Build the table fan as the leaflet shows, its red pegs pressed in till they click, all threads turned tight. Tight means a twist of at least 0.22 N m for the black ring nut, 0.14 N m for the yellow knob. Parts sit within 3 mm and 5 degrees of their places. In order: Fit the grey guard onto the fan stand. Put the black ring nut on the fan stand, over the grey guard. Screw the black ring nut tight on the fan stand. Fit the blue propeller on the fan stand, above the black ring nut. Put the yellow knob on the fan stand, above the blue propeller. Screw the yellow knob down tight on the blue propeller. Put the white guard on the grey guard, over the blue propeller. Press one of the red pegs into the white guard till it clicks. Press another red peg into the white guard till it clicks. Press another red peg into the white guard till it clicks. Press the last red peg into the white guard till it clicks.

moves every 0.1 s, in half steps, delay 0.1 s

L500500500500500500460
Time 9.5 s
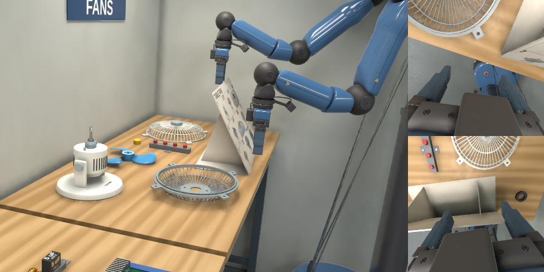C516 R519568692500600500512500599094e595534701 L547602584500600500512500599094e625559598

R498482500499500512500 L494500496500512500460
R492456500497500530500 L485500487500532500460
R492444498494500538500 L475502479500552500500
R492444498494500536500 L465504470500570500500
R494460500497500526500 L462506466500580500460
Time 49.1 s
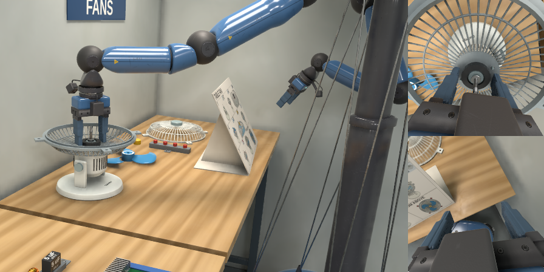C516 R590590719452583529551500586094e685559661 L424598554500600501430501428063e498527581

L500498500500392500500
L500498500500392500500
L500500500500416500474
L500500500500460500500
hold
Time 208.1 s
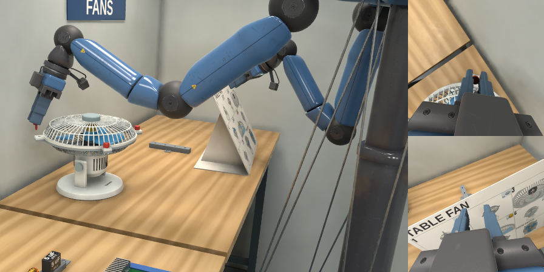C516 R528564650432562539550500587030e615585600 L391580535466592480450500587014e483557532

L509516506
L505514504
L501512502
L500508500
L500508500
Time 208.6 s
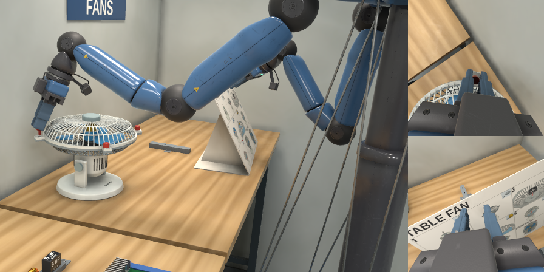C516 R528564650432562539550500587030e615585600 L393584537466592480450500587014e485559532

L500506500
hold
hold
L500508500
L500516500
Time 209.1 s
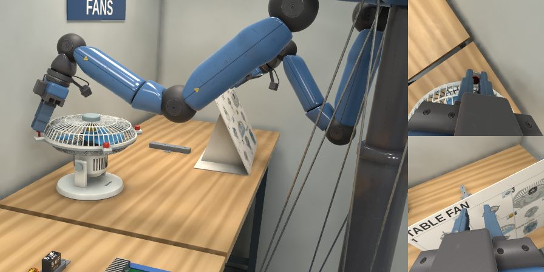C516 R528564650432562539550500587030e615585600 L393586537466592480450500587014e486560532

L499520498
L499526498
L499528498
L496532498
L496532498
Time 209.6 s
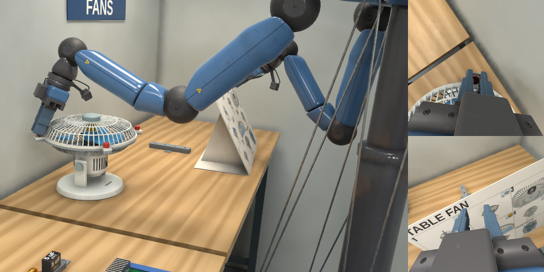C516 R528563650432562539550500587030e615585600 L393588537465592480450500587014e487560532

hold
hold
L500510500
L503498501
L503496501
hold
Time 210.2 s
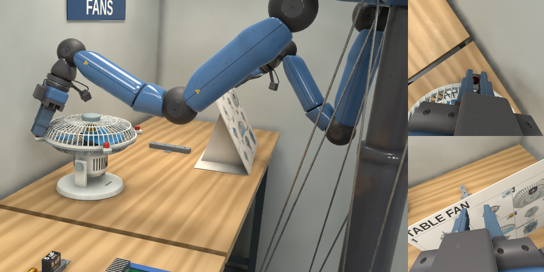C516 R527564650432562539550500587030e615585600 L393589537466592480450501587014e487561532

hold
L503494501500500500516
hold
hold
hold
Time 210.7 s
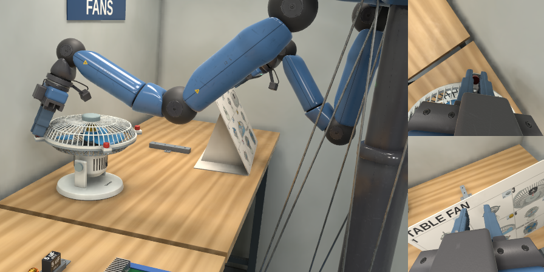C516 R527564650432562539550500587030e615585600 L393589536467592480450501587014e486560532

hold
hold
hold
hold
hold
